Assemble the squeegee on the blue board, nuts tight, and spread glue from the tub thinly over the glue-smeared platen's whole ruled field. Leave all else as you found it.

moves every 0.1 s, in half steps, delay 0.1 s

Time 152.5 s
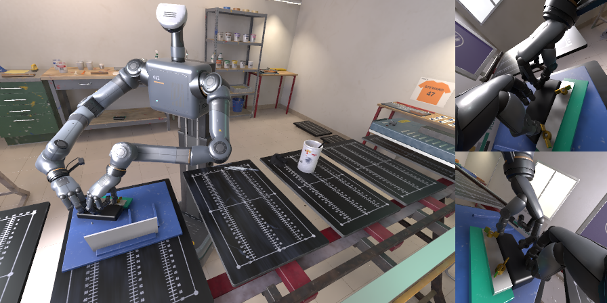C530 R386651392537590479563459434000t516541620i524552625m506550623r487541561e345595501 L402649395500600500559500581042t514484624i526426624m506426624r487460567e505606435

Lt503494499
Ri500498500 L496502500t504495499
L488502514t504498500
L481502528
Rm500503502 L490502537t503502501e498506504
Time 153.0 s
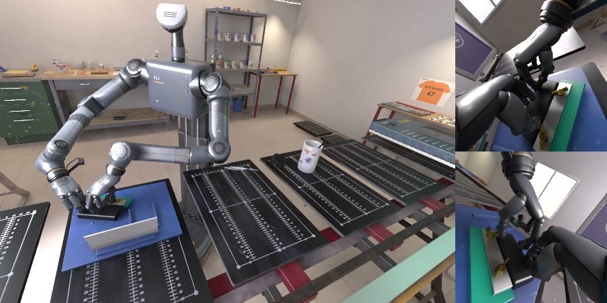C530 R386651392537590479563459434000t516541620i524552625m506549623r487541561e345595501 L400649398499600500559500581034t517477623i526426624m506426624r487460567e504607436

Rt501516495i499490496m500495498r500500501 L507502537t502503501
Rt504531485i499482491m500487493r500500499 L525504527t501505501
Rt507539477i498477487m500482488r500501498 L536504516t500506501
R500512500m500481488 L542504495t499507501
R500512500t507534478r500501497 L538504479t498507501
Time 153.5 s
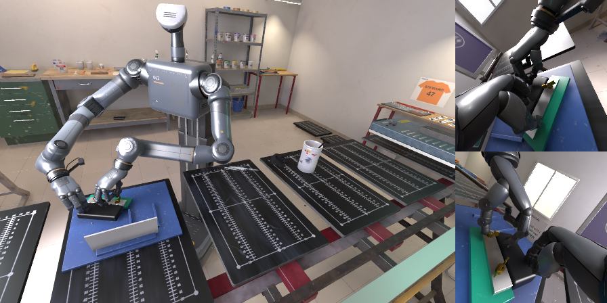C530 R386651392537590479563459434000t515548619i524551625m506550623r487542559e345595501 L406649404499600500559501581036t520478624i526426624m506426624r487460567e511608438

L524502465t497507500
Rt508534478 L509502457t496505500
L489502457t496502500
Rt506528483i498480490m500484491r500501498 L476500465t496499500
Rt504521488i499484493m500487494 L479500478t497496500
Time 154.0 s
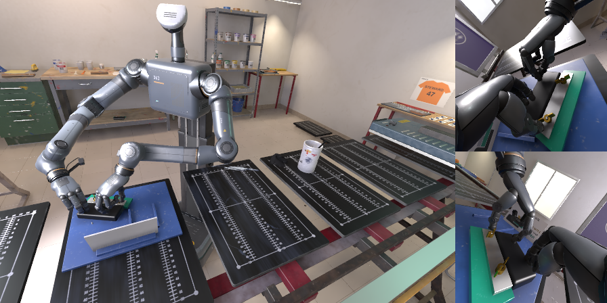C530 R386651392537590479563459434000t516549620i524552625m506550623r486543557e345595501 L407649395500600500559500581046t516489624i526426624m506426624r487460567e510606436

Rt503514492i499488495m500491496r500501498 Lt499493499
Rt501507495i499492497m500495498r500501498 Lt500492499
Rt500500499i500496499m500499501r500501498 Lt502492499
Rt499494500i500500501m500502502r500501499 L498498500t503496500i500498500m500497500
Rt499495501m500503503r500499502 L498488504
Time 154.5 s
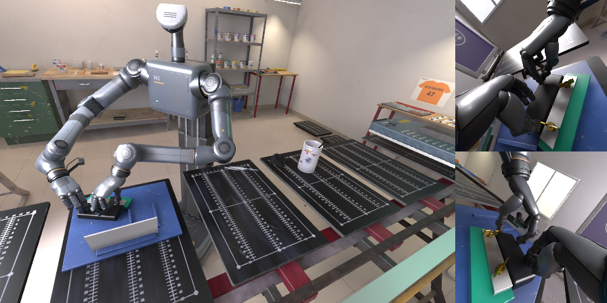C530 R386651392537590479563459434000t516545620i524553626m506550623r486544554e345595501 L406649394499600500559500581039t514481623i526425624m506425624r487460567e509606435

Rr500499504 L499478512t503500500
Rr500498505 L506482532t503502500e512496501
Rt500498500r500499504 L514496547
L515502542t500502500
Rr500500502 L510502531502506498500t500502500
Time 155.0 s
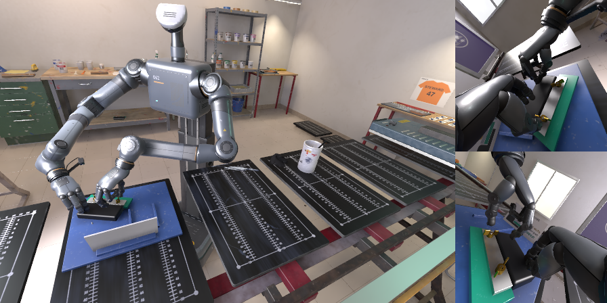C530 R386651392537590479563459434000t516542620i524552625m506550624r487542560e345595501 L408645403499600500559501581042t517482623i526424624m506423624r487460567e513606437

L506502513502540498500
L502504502502574500500
L500502498502590502500
L500502496500588502500t500498500i500502500m500502500
L499512494500554502500t500495500
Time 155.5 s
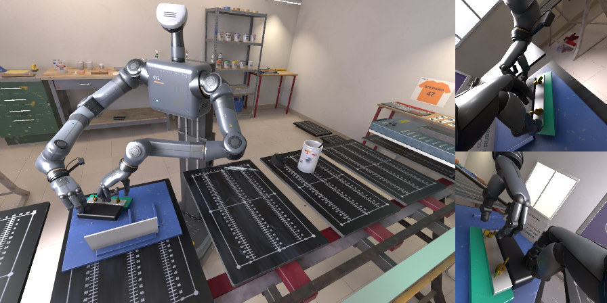C530 R386651392537590479563459434000t516541620i524552625m506549624r487542561e345595501 L409646406501600500595500531043t517483623i526424624m506423624r487460567e520595430

L500522496t501483497i499507499m500507498r500500498
L500520498502504500500t500497500i500503500m500504500r500501500
L500512496t500502500i500501500m500501500r500500501
Lt500490498i500506499m500506499r500500499
Lt499502501i500501501m500501501r500499500
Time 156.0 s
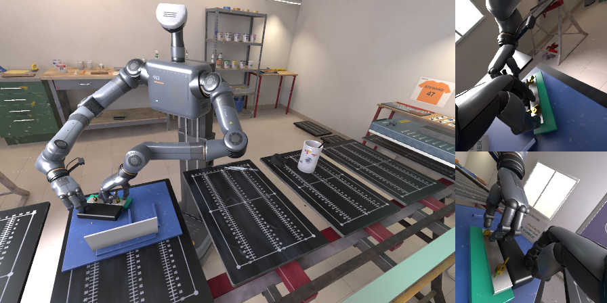C530 R386651392537590479563459434000t516541620i524552625m506549624r487542561e345595501 L409649405500600500597500523031t517476623i526429624m506428624r487460567e520594429

Ri500501500 Lt500494500i500503500m500503500r500500499
Ri500501500 Lt502483495i499509498m500509497r500500498
Ri500501500 Lt500498501i500504500m500504500r500500501
Ri500501500 L500502498t499501501i500503500m500503501
Lt499506503i500500501m500500502
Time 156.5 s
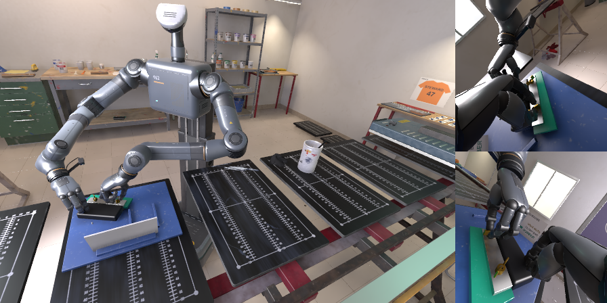C530 R386651392537590479563459434000t516541620i524550625m506549624r487542561e345595501 L409649405500600500597500523015t517467622i525436624m506435624r487460566e520594429

Rt501508498i500497499m500499500 Lt500500501i500503501m500503501
Rt503524490i499489494m500491495 Lt500497501m500504501
Rt507538479i498480489m500484489r500500499 Lt500496500i500504500m500504500
Rt507538477i498479487m500482488r500500497 L498502498t500496500i499506500m500505500
Rt507535479i498478488 Lt500495500i499506500m500506500
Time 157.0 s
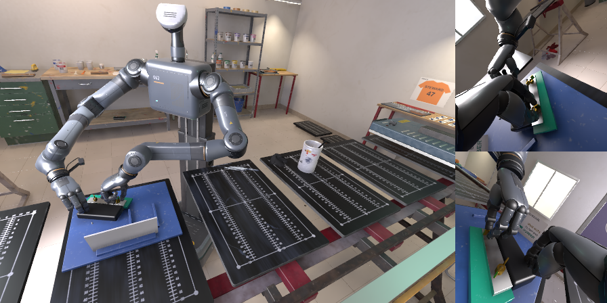C530 R386651392537590479563459434000t516548619i524551625m506549623r487542560e345595500 L409650405500600500597500523008t517465624i525440625m506440625r487460567e520594429

R498512502r500501497 Li499505500m500505500
Lt500501500i500500499m500505500
Rt508533478 L500502498t501492497i500505498m500504498r500500499
Rt507531480i498479489m500482490r500501498 Lm500503498r500500498
Rt505524485i499483491m500486492r500501498 L500502498500506500500t501490497i499506499m500504498
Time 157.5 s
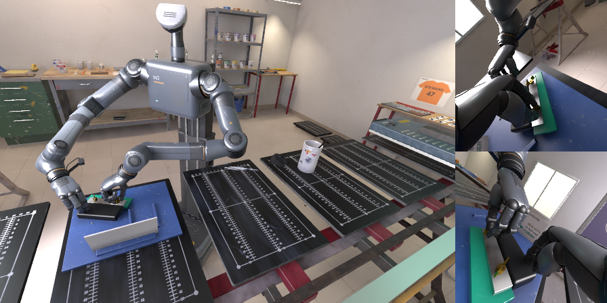C530 R386651392537590479563459434000t516549619i524552625m506550623r486543557e345595501 L409649406500600500597500523002t517463623i524444624m506444625r487460566e520594429

Rt503518490i499487494m500490495r500501498 L500502498500536500500t501493498m500504498r500500498
Rt502510494i499491497m500493498r500501498 L502504498500568500500t500494499
Rt501503498i500495499m500497500r500501498 L502506496500582500500i499506498
R502512500t499495500i500499500m500501502r500501498 L503506496502584500500t500494498i499508497r500500499
Rt499494500i500500501m500502502r500500501 L502506496502586500500t500493497m500504498
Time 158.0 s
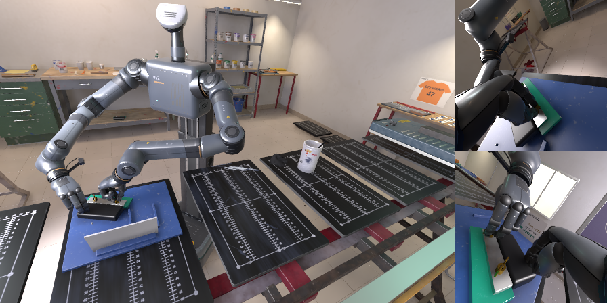C530 R386651392537590479562459434000t516546620i524553626m506550624r486544554e345595501 L409649406500600499594499466000t517458623i524443625m506445624r487459564e514584421

Rr500499503 L500506496502586500500
Rr500498505 L502506496502586500500t501492497i499509497m500505498r500500499
L502506496502588500500t501491497i499510496
Rt499498501m500503502r500499503 L502506498500588500500t501490497
Rr500500502 L502506498500586500500t501489496i499511496m500505498
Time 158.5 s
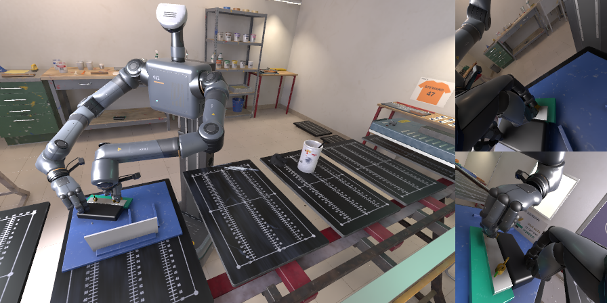C530 R386651392537590479562459434000t516542619i524553626m506550624r487542559e345595501 L409649406500600500540500408000t517458622i524444625m506446624r487459563e493583419

Rr500500502 L502506496502586500500t501488495i499511496r500499499
Ri500499500 L500506496502582498500t501487495m500506497
L500504498500550498500t502486494i499512495
L502504498500518498500
Lt502484494i499513495m500507497r500500499
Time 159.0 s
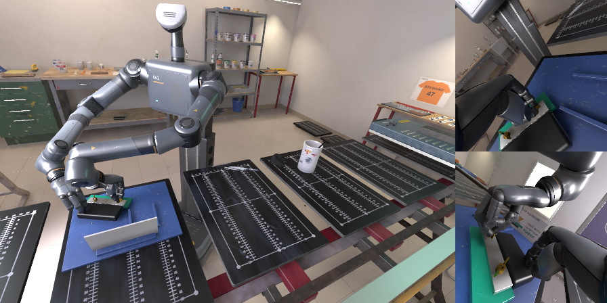C530 R386651392537590479563459434000t516542620i524553626m506550624r487542561e345595501 L409649406500600500486500401000t517458622i524445625m506447624r487459562e477580420

hold
R500514500 L500504498500498500500t502487495i499510496m500505497
L500506498500484500500t501496498i500504499m500502499e513498494
Rt501507498i500495498m500498500 L502506498500470500500t500501500i500499500m500499500r500500501
Rt503523490i499486494m500490495 L502504498500464498500t500501500i500498500m500499500
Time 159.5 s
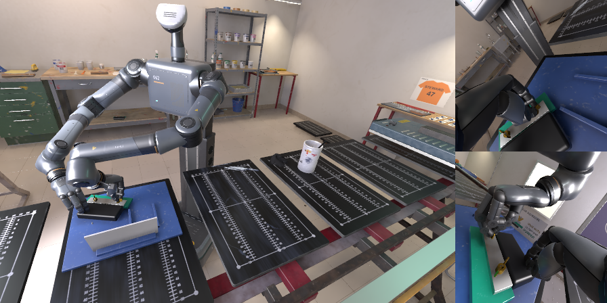C530 R386651392537590479563459434000t516542620i524552625m506550624r487542561e345595501 L409649406500600500497500400000t517459622i524445625m506446624r487459561e480580419

Rt506537479i498478488m500483489r500500499 L500504498500466498500t500502500i500497500m500498500
Rt507537478i498478487m500482488r500500497 L500506498500478500500t501502500i500497500m500498499
L500504498m500499499
Ri498478488r500501497 L500496498t501510501i501493500m500492500r500500501
Rm500481488 L500488498t501519501i501488500m500486500r500501503
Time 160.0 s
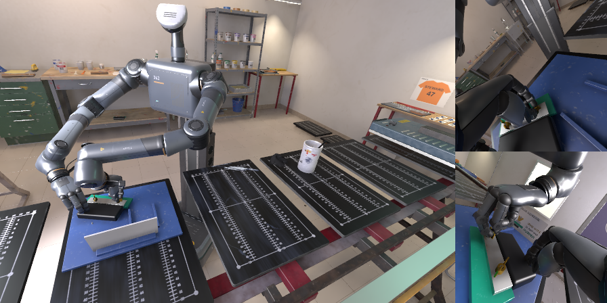C530 R386651392537590479563459434000t516549619i524552625m506550623r487542558e345595501 L409649406500600500514500401005t517462622i525440625m506442624r487459562e485581419

Rt508533479i498477488 L500484496t501525501i502484500m500482501r500501504
Rt506528483i498480490m500484491r500501498 L500486496500492500500t500516501i501487500
Rt504521488i499484493m500487494r500501498 L500492496500460498500
Rt503514492i499488495m500491496r500501498 L500498498500424498500m500497500r500500501e576506497
R500512500t501507495i499492497m500494498r500501498 L502500498500406500500
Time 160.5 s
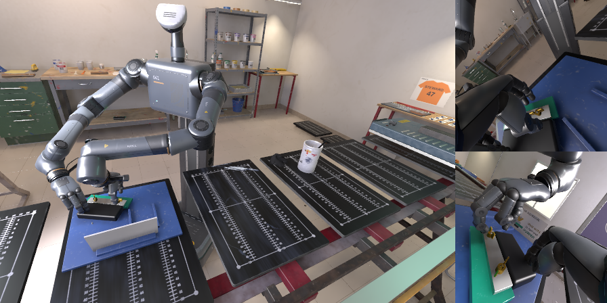C530 R386651392537590479563459434000t516549619i524553625m506551624r486543555e345595501 L409645405501600499542499409044t517484624i526424625m506424625r487460566e494581418

R502512500t500499499i500496499m500498500r500501498 L504502498500402502500t500499500
Rt499494501i500500501m500502502r500501499 L502502498500402502500
Rt499495501r500499502 L498502498500404500500
Rt499496500r500499504 L498502500500408500500
Rr500498505 L498500500500410502500
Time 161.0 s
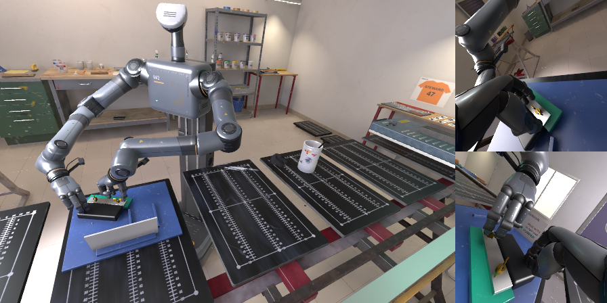C530 R386651392537590479563459434000t516544619i524554626m506550623r486543556e345595501 L409646405501600500597499477043t517483624i526423625m506423625r487460566e516583421

Rr500499504 L498500500500410502500
Rt499497501m500503503 L498500500500410500500
Ri500499500r500500502 L496502500498408500500
L496502498498404500500
L498500496498402500500
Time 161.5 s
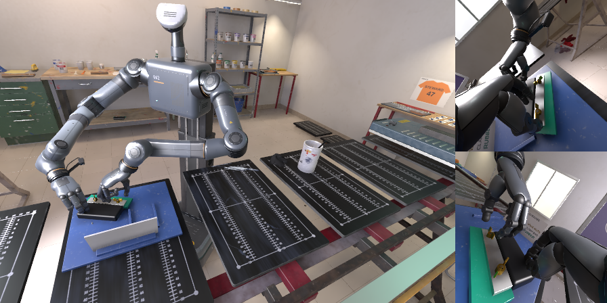C530 R386651392537590479563459434000t516542619i524554626m506549624r487542561e345595501 L409645405500600501580499559043t517483624i526423625m506423625r487460566e519597431

L498502496498402498500e444560533
Ri500499499 L498502496498402498500
L498502498498404498500t500498500i500502500m500502500
Ri500499500 L500510498500432498500t500495499i500503499m500503499
L500522500500472498500t500499500i500501500m500501500
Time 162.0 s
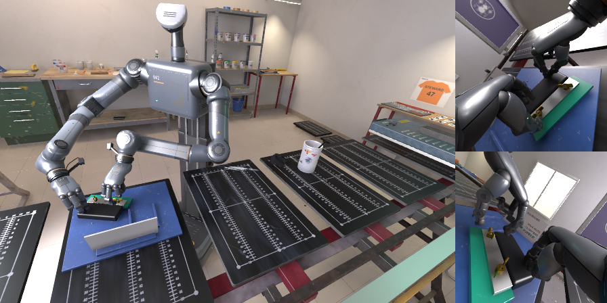C530 R386651392537590479563459434000t516541620i524551625m506550624r487542561e345595501 L409646405499600501510499599040t517482624i526425625m506424625r487460566e502611440

Rt501511496i500495498m500497499 L500522498t500496500i500505500m500505500
Rt504527487i499485492m500489493 L500514496t500490498i500505499m500505499r500500499e500498496
Rt507539477i498478487m500482488r500500498 L500508496t499500500i500501500m500501500r500501500
Lt500496500i500502500m500502500r500500501
R498512502t507535479r500501497 L498502500t501484496i499509499m500509498r500500498
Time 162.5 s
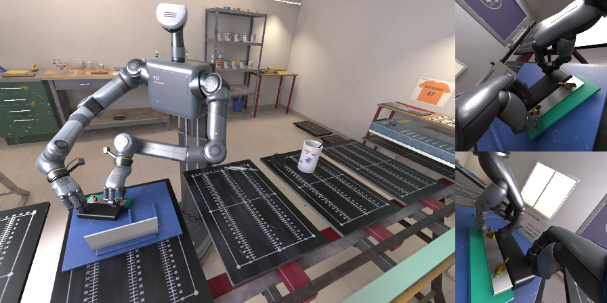C530 R386651392537590479563459434000t516548619i524551624m506549623r487542560e345595501 L409649405500600500508500600032t517477623i526428624m506428624r487460566e502611440

Rr500501497 Lt500499500i500502500m500503500r500500501
Rt508533479i498478488m500481488 Lt500498500i500504500m500504500
Rt507532479i498478489m500482489 Lt499503502i500502501m500502501r500500501
Rt505526484i499482492m500485492r500501498 Lt500500501
Rt504519488i499486494m500489494r500501498 Lt500498500i500504500m500504500
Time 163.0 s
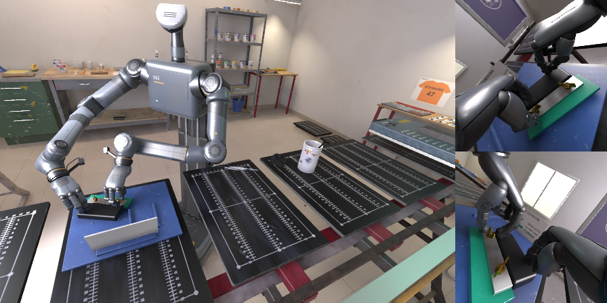C530 R386651392537590479563459434000t516549619i524552625m506550623r486543556e345595501 L409649405500600500508500600019t517471623i525435625m506435624r487460567e501611440

Rt502512493i499490496m500492497r500501498 Lt500496500i499505500m500504500
Rt501505496i499494498m500496499r500501498 Li500505500m500504500
Rt500498499i500498500m500500501r500501498 Li500505500m500504500
Rt499494501i500501501m500502503r500500499 Lt500497501i499506500m500504501
Rm500503503r500499502 Lt500497500i499506500m500504500
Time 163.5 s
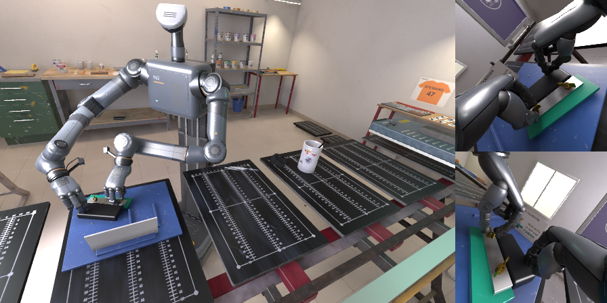C530 R386651392537590479563459434000t516545619i524553626m506550624r486543554e345595501 L409649405500600500508500600008t517467623i524442625m506441624r487460567e501611440

Rt500496501r500499504 Lt500496500i499506500m500505500
Rr500499505 Lt500499500i500500499m500506500
Rt499497500i500499500r500499504
Rt499498500r500499503 Lt501493498i499507498m500502499
L500502498500510500500r500500499
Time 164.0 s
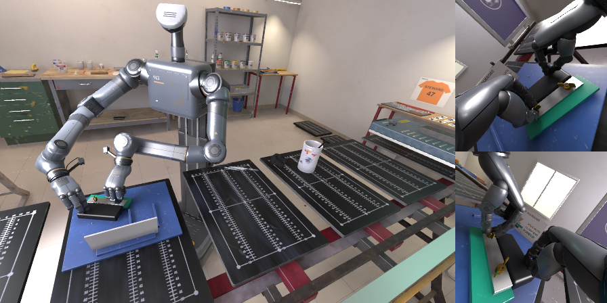C530 R386651392537590479563459434000t516542619i524554626m506550624r487542560e345595501 L409649405500600500508500600003t517465624i524444625m506447625r487460567e501611440

Ri500499500 L500502498500542500500t501492498i499508499m500501498r500500498
R502514500i500499500m500503502r500500501 L502504500500574500500i499507498r500500497
Ri500498500 L502504500502586500500t500493498i499508497m500502499e571454469
L502506500502588500500t500493498i499509497m500503499
Rt499500500 L502506500502588502500t500492498i499510497
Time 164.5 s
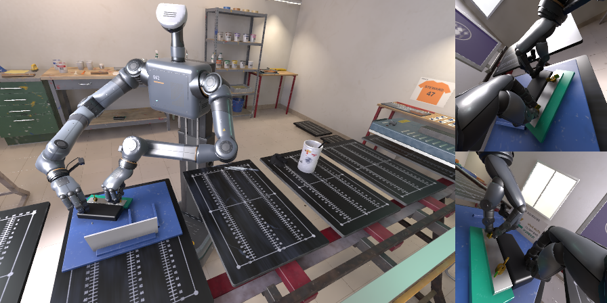C530 R386651392537590479563459434000t516541620i524552625m506550624r487541561e345595501 L409649405501600500565500576000t517461623i524445626m506448623r487460564e515602434

Rm500503502 L502506500502588502500t500492497i499511496r500499499
L502506500502588500500t500491497i499512496m500503499
Rt499501501i500499500m500502502 L504506498502588500500t500490496i499513495m500503498
L504508498502586500500
Rt501512497i499494497m500497499 L504506498502576500500t499488495i499516494r500500499
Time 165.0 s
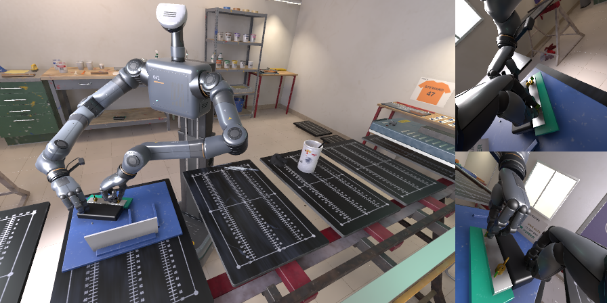C530 R386651392537590479563459434000t516541620i524552625m506550624r487541561e345595501 L409649405500600500600500504000t519460623i524444626m506450622r487459563e519584423

Rt504527487i499484492m500489493 L504506498502546500500t500486495i499514495m500503499
Rt507539476i498477487m500481487r500500498 L504506500502518500500
Rt507537477m500481488r500500497 Lt499484494i499516494m500503499
Rt507535478
R498508500t507533479i498479488m500482489 L502506500500498498500t499484493
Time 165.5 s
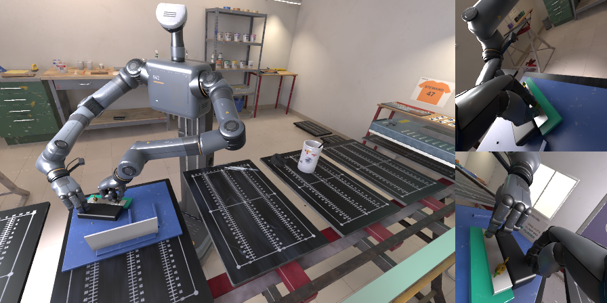C530 R386651392537590479563459434000t515548619i524551625m506550623r487541559e345595501 L409649405499600500599500484000t520459623i524442627m506452622r487459562e516580420

R498490500t505517491i499491495m500494495r500500501 L504506500500484498500t498493497i499510496m500497500r500500501
R500472500t502486503i501515502m500514501r500499505 L504506500502472498500t497506500i500497498m500487502r500501503
R502458498t500467504i503528502m500524502r500498507 L502506502502466498500t496515501i501490499m500482503r500501505
R500462500t499465504i502521501m500521502r500499506 L502506502500464500500t496517502i501486500m500484503
R500478500t499475502i502516499m500518501r500500504 L502504500500462500500t497518502i501490499m500491501e510524515
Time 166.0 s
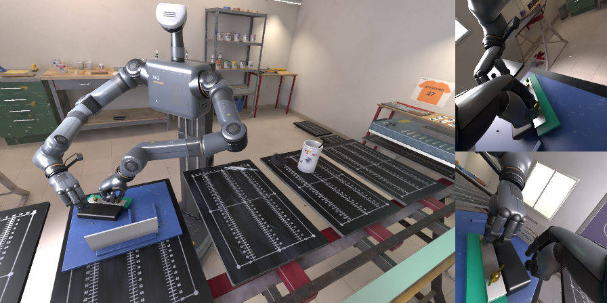C530 R386644392537591480563459433031t516524623i526574627m506570625r487540565e343592502 L409650405501600500600499509017t517469623i525435625m506436625r487460566e519584423

R500494500t500490500 L498494500500466500500t499507500i500497499
Ri500503499 L498474500498480500500t500501500
Rt501499500 L500452498500494502500t501500500i500499500m500498500
Rt501500500i500499499 L510434487511496505500t500504500i500495500m500494500
L521428475519492508500t500504500
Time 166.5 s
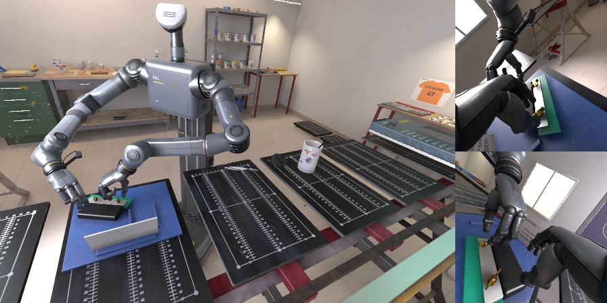C530 R386643392537591480563459433048t516514623i526579625m506579625r487540566e342592502 L410640404498600504596501527030t517476624i526430624m506430625r487460567e523582424

L528436466525488511500
L532448462530486513500m500499500
L533454460532486512500
L530460466530488513500
L518476482517492508500
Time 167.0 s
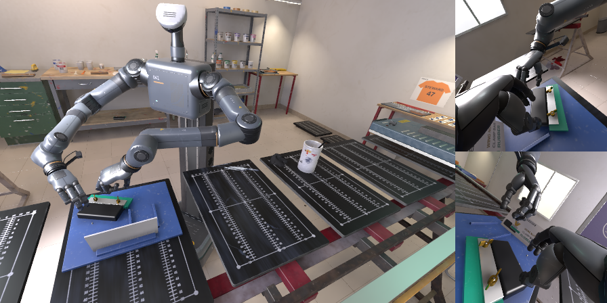C530 R386643392537591480563459433047t517515623i526578624m506579625r487540566e342592502 L418625396485595528592503538036t517479624i526427624m506427625r487460567e531573424

L505492495
L500500500
hold
Ri500501500
Rt500497501i500505502m500502500r500500502
Rt500488502i501515502m500509501r500498515
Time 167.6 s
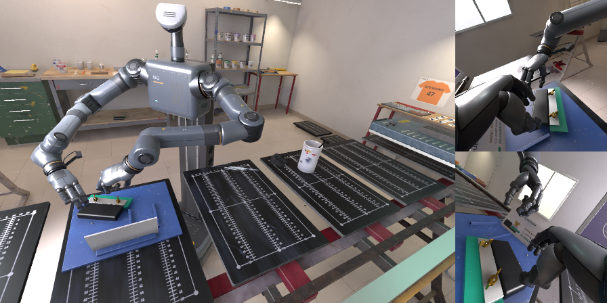C530 R386643392537591480563459433047t517515623i526578624m506579625r487540567e342592502 L418624395484594530592503540036t517479624i526427624m506427625r487460567e531572424

Rt500479500i502519501m500519501r500511540
Rt500477498i502522498m500524500r497549552
Rt500483497m500519498r495566539
Rm500511498r495556515
Rr498524500
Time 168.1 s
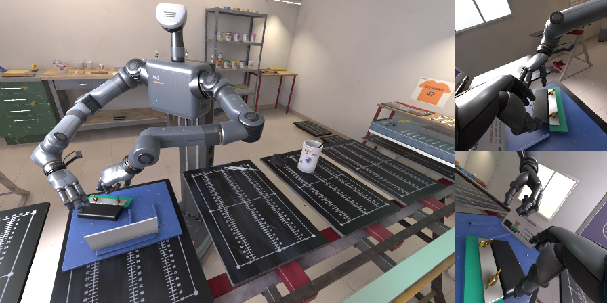C530 R386643392537591480563459433096t516489622i529604624m506605625r484590623e342592502 L418624395484594530592503540036t517479624i526427624m506427625r487460567e531572424

Rr499509498
R502494500t500503501i500497501m500496500r500499499 L504496500502500502500
R502478500502504502500t500509502i499491501m500490500r501493499 L509488491508496503500
R504464502504508503500t500511501i499489500m500487500r501489500 L516478482515492506500
R510474503511516509500t500511501i499490500m500488500r501489500 L525468473521490510500
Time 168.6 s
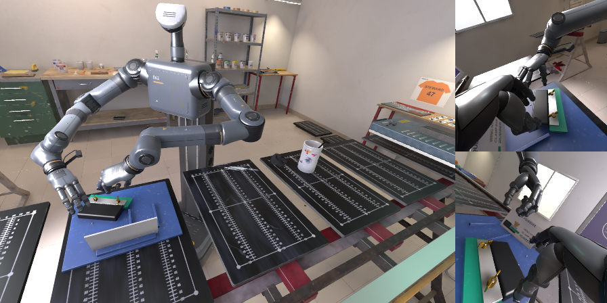C530 R386640392536591480561461432090t517492623i528598626m506600624r483599621e340589503 L419623394481592534591503542036t517479624i526427624m506427625r487460567e533572425

R516488502516524512500t500504500i500501499m500499500r500495500 L532462468528488513500
R521496504518528512500t501515501i500494501m500495500r500495500 L534458464530486513500
R521498504519530510500t500503500i500498500m500497500r500498500 L532458464530486513500
R519500504519530510500t500508500i500495500m500497500r500498500 L530458464530488513500
R519500504518530512500t501524498i499486500m500492500 L530458466530488513500
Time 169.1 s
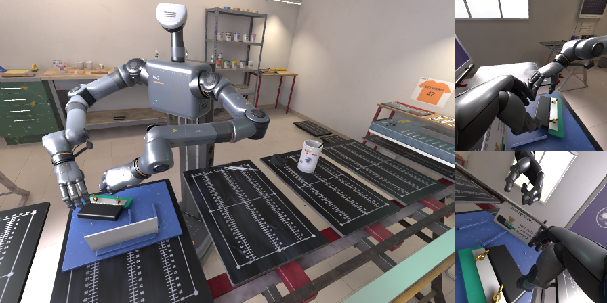C530 R390638393522597489546479414067t517506624i527590625m506591624r484590621e337583502 L427611385466578553585501553036t517479624i526427624m506427625r487460567e536570427

R516498502518530512500t500501500i500500499m500499500 L530460468530488513500e506494503
R517498504518530512500t500493499 L532460466530486513500
R516498502518530512500 L532460466530486513500
R520498502520528512500i500503500e518498468 L532460468530486513500
R520498502520528512500t500497500 L532460468530486513500
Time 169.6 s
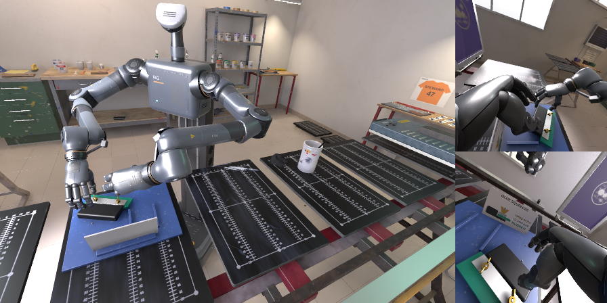C530 R395638394510600501521499402067t517506623i527589624m506589624r484590621e342585496 L435599377450555567578495563036t517479624i526427624m506427625r487460567e538570428

R518502502520528512500 L532462466530488513500
R516508502518526512500 L530462468530488513500
R510514503513520510500 L527464471526488513500
R506528503509512505500 L521472477521490510500
R502532502502504502500 L514478486515494506500
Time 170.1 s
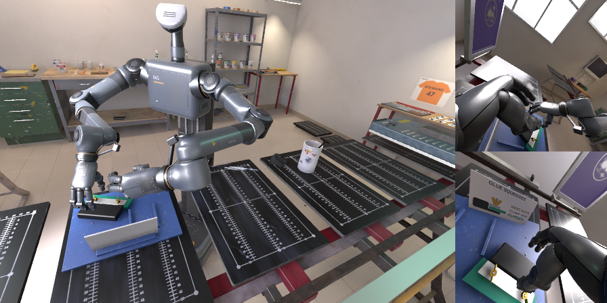C530 R398640395501599516498516401069t517504624i527589625m506589624r484590621e348586488 L444588368436530571571487569036t517479624i526427624m506427625r487460567e538570428

R498522502
hold
L498500500500500500500
L500500500
hold
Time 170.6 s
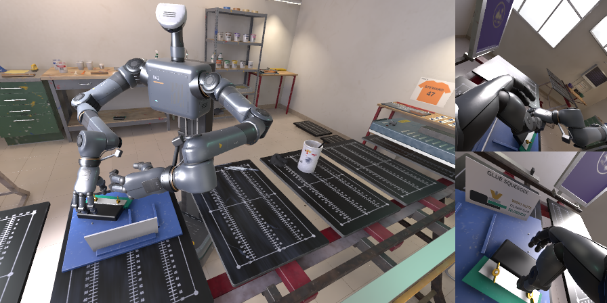C530 R398644396501599516497516401069t517504624i527589625m506589624r484590621e349587488 L445586367434525571570485570036t517479624i526427624m506427625r487460567e538570428

hold
R502500500 L502498502
hold
L500500502
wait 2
R498502500
R500514498
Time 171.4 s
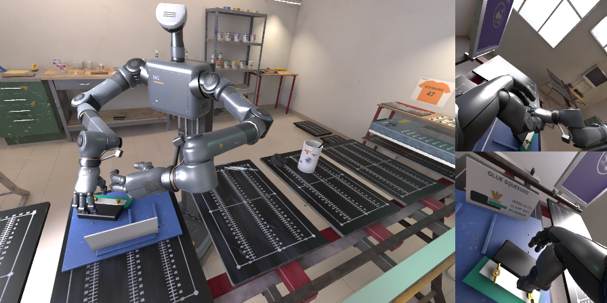C530 R399644395501599516497516401069t517504624i527589625m506589624r484590621e349587488 L445586367434525571570485570036t517479624i526427624m506427625r487460567e538570428

R500528496502500502500
R500532498
R500530498
R502528500
R500524502
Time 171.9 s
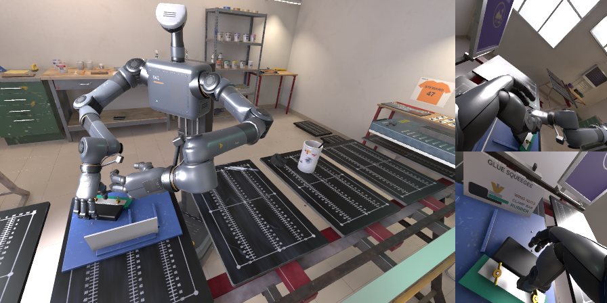C530 R399651395501599517497517401069t517504624i527589625m506589624r484590621e351590488 L445586367434525571570485570036t517479624i526427624m506427625r487460567e538570428

R498514502500500500500
hold
R500502500
hold
Rt500501500
R500504500
Rt500504500i500497500m500497500r500497500
Rt500506500i499495500m500495500r500495500
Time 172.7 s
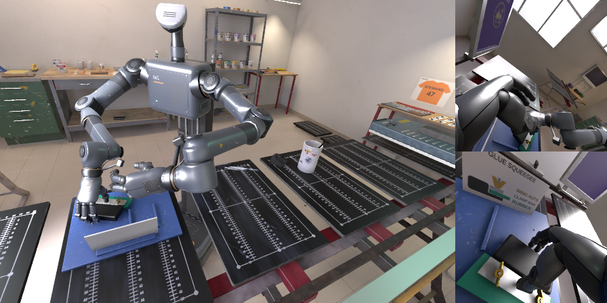C530 R398654395501598517497517402069t517503623i527589625m506589624r484589621e352591488 L445586367434525571570485570036t517479624i526427624m506427625r487460567e538570428

Rm500495500
Rt500506500i500495500m500495500r500495500
R500504500t500506500i500495500m500495500r500495500
Rt500507500i500499500m500501500r500495500
Ri500501500m500501500r500499500
Ri500501500r500501500
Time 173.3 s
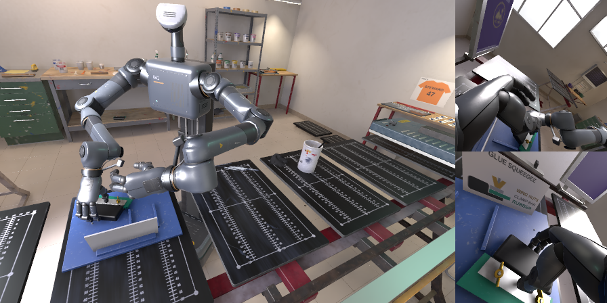C530 R399654395501598518497518402063t516505623i527584625m506585625r484583621e352591488 L445586367434525571570485570036t517479624i526427624m506427625r487460567e538570428

Rt500507500
Rt501507500
Rt501507501
Rt501508501
hold
Rt501506500
Rt501505500
Rt501504500i500498500m500499500
Rt501520499i499489500m500494500r500498500
Rt503537494i498480498m500489498r500495499
Rt504550487i498473495m500486497r500493499
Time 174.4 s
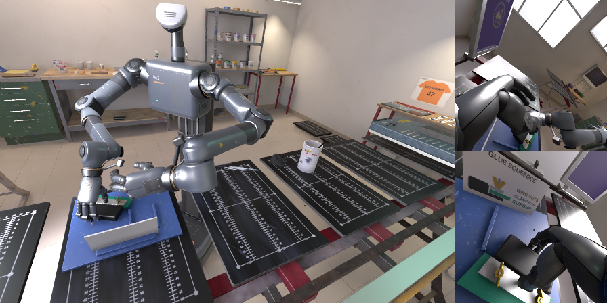C530 R399653395501598518497518402055t516511624i527582625m506583625r484583621e352590488 L445586368434525571570485570036t517479624i526427624m506427625r487460567e538570428

Rt505545487m500487497r501493499
Rt505544483i498470492m500482496r500493500 L498500500
Rt506545483i497469492m500481496
R498510504t506546482i497468492m500481496
Rr500494499
hold
R499508506
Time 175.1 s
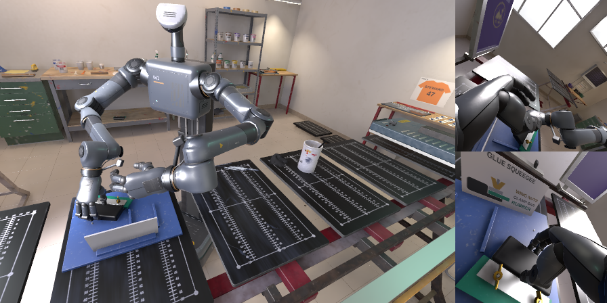C530 R399653394501598518497518402046t516516624i526579625m506579624r485579621e352590487 L445586367434525571570485570036t517479624i526427624m506427625r487460567e538570428

R499494506
R499476506e486488504
R498460502i498472492m500484496r500495500
R500456500
R502470500
R502486498 L502500500
